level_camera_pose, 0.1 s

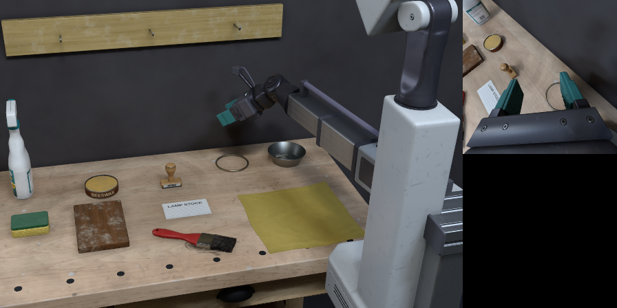R 6 882 1794, -77 58 27, 33 0 94, 64. Base. Camera 1075, 1 49 87, 100 -2 0
R502720699423558527533500594064 B500500500

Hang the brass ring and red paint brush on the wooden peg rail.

R502727699
